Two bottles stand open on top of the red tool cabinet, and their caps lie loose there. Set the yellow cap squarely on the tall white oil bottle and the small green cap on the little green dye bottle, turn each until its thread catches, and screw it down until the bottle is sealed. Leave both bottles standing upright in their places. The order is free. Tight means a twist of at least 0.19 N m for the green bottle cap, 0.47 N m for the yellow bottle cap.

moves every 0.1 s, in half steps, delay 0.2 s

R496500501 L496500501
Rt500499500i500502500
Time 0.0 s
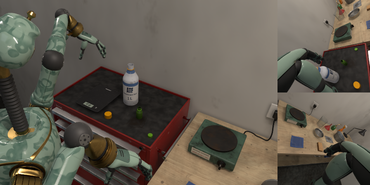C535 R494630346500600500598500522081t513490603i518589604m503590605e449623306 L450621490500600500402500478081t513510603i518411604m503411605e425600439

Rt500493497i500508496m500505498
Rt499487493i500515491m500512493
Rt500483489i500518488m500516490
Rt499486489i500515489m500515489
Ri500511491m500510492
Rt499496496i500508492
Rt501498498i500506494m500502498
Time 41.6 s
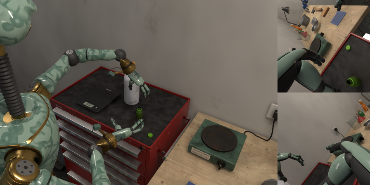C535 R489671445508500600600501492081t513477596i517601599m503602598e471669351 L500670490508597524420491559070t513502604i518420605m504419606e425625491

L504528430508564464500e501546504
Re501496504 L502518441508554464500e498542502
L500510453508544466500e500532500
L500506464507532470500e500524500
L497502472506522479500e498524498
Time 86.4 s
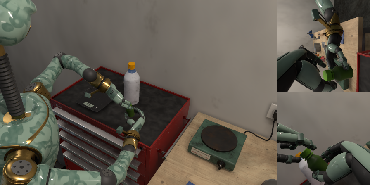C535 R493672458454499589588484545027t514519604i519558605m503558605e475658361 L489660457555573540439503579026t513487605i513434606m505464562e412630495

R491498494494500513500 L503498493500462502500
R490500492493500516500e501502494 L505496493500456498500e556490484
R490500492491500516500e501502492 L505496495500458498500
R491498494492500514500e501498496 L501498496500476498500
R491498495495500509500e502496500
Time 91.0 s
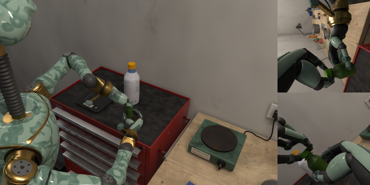C535 R491672457454500589589502546027t514519604i519558605m503558605e475659357 L490660457539574555417503555010t513477604i513446605m506462553e423627492

L494500499500528500500i502513496
L496500499500528500500t499488497
L498500498500520500500i502514496
Li502514495
L499500496500502500500t498486496i502517494
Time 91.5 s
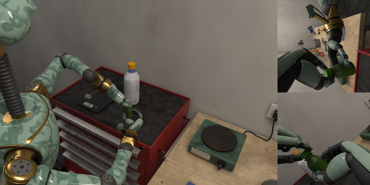C535 R491672457454500589589502546027t513519604i520557605m505558605e475659357 L489660458552573544433503574010t515476604i513446606m506462553e414630495

Lt498484495i503519493
Lt499482494i504521492
Lt500472488i506530485
Lt501467484i507534480
Lt501467484i506535480
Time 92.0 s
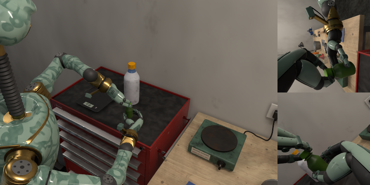C535 R491672457454500589589502546027t513519604i520557605m505558605e475659357 L489660458553573542436503577009t515476604i514446606m506462553e413630495

hold
Lt502466483
hold
L498500498500508500500
L498500498500520500500
L496500499500526500500
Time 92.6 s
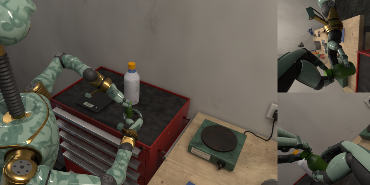C535 R491672457454500589589502546027t514519604i519557605m505558605e475659357 L489660458553573542436503577008t514475604i513447605m506462553e413630495

L496500501500528500500
L498500500500528500500t501468484i507535479
L498500498500528500500
L498502498500528500500
L500502498500528498500
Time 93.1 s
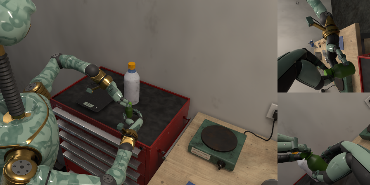C535 R491672457454500589589502546027t514519604i519557605m505558605e475659357 L489660458561574529455502589007t516474604i513447605m506462553e408631496

L499500496500522498500
Lt498469485
hold
hold
Rm500489496 Lt498478491i505527487
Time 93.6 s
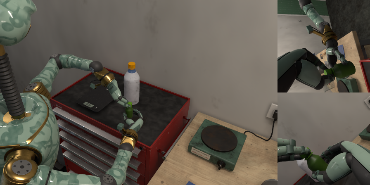C535 R491672457455500589589502545027t514518604i519557605m505558605e475659357 L489660458566573517472503596007t517474603i513447605m506462553e407632496

Lt499493498i502508498
Lt500501500i500499500
Lt500502500i500498500
Lt499503500i499498499
Lt499505500i500497499
Lt497512501i500490500m500501504
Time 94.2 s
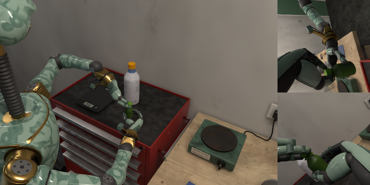C535 R491672457454500589589502546027t514519604i519557605m505558605e475659357 L489660458566573517473503596009t518475603i513444606m506462553e407632496

L497500496t495513501i500491500m500502506
Lt496507501i500495500m500501507
Lm500500505
Lt499499500m500499504
hold
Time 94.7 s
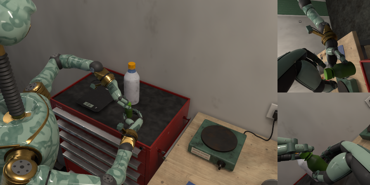C535 R491672457454500589589502546027t514519604i520557605m505558605e475659357 L489660458566573516473503596026t514488604i512434605m506464558e407632496

L497500496502496500500
Rt505535486 L499500494502478502500
L498500490500458502500
L500500488500444500500
L502500489500434500500e553490491
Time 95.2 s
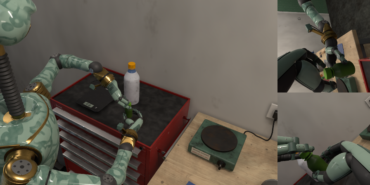C535 R491672457454500589589502546027t514519604i520557605m505558605e475659357 L489660458564574522466502594026t513487604i512434605m506463562e407632496

L506498491500428498500e574484483
L506498491500430498500
L503498493500452498500
L499498496500478498500
hold
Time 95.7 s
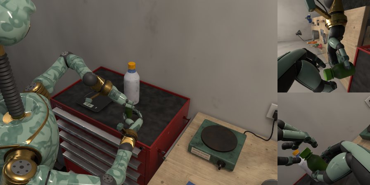C535 R491672457454500589589502546027t515518604i520557605m505558605e476659357 L490660457541573554419501558026t513487604i512434605m506463562e422627492

hold
hold
hold
hold
hold
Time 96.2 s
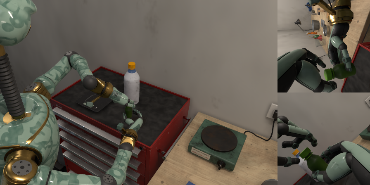C535 R491672458454500589589502546027t515518604i520557605m505558605e475659357 L490660458536573558414502550026t513487604i512434605m506463562e425626491

L499500496
hold
hold
Lt500498500i500502500
L495498497t500495500i500505500
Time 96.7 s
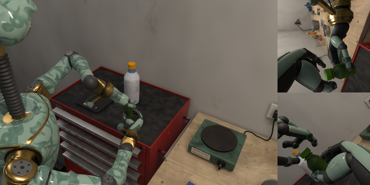C535 R491672457454500589589502546027t515518604i520557605m505558605e475659357 L490660457536573558414502550026t513487604i512434605m506463562e426626491

Li500505500
Lt500495500i500505500
Lt500496500i500505500
L497498496t500496500i500505500
Lt500496500i500505500
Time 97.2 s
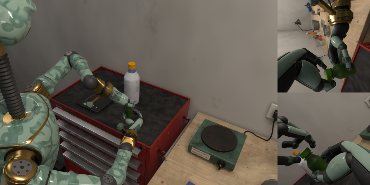C535 R491672457454500589589502546027t515518604i520557605m505558605e475659357 L490660457536573558414502550019t513482605i513440605m506463562e425626491

Lt499496500i500505500
Lt500495500i501505500
Lt500496499i501505499
Lt501489497i502512496m500500498
Lt502481494i503518493m500500497
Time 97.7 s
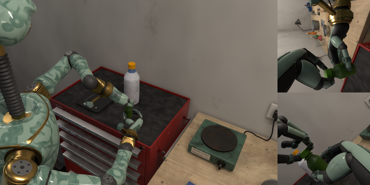C535 R491672457454500589589502546027t515518604i520557605m505558605e475659357 L490660457536573558414502550011t513478605i513445606m506463562e425626491

Lt502480493i503519492
Lt502479493i503519493m500500497
Lt502475491i503523491
Lt504466484i506531483m500500497
Lt504466483i504533481
Lt505465483i505535480m500500497
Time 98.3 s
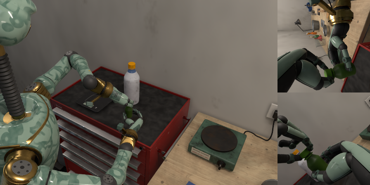C535 R491672457454500589589502546027t515518604i520557605m505558605e475659357 L490660457536573558414502550009t513476604i515447605m506463558e425626491

Lt505465482
hold
L497500496500502500500i507533481m500499498
L497500496500514500500
L496500499500526500500
